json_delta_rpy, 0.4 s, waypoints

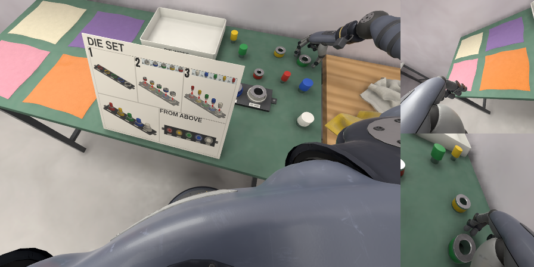R 506 -630 28, 0 0 -100, 96 28 0, 67, tips 15 6 125, 24 88 126, 6 87 126, -10 40 66, -22 39 60. L 454 435 333, 0 0 -100, -100 0 0, 96, tips 15 12 123, 21 -106 124, 4 -106 125, -13 -107 122, -28 -104 102. Base. Head -20 66. Camera 106 -20 576, 38 -14 -91, -34 -94 0

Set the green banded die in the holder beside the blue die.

{"right": {"position": {"x": 0.7, "y": 0.5, "z": -2.5}, "rotation": {"roll": -0.1, "pitch": 0.0, "yaw": 0.0}, "thumb": {"thumb_x": 0.1, "thumb_y": -0.3, "thumb_z": 0.0}, "index": {"index_x": 0.0, "index_y": 0.2, "index_z": 0.0}, "middle": {"middle_x": 0.0, "middle_y": 0.2, "middle_z": 0.0}, "ring": {"ring_x": 0.0, "ring_y": -0.4, "ring_z": -0.1}, "little": {"little_x": 0.2, "little_y": 0.0, "little_z": 0.1}}, "left": {"position": {"x": -0.1, "y": 0.1, "z": 0.0}}}
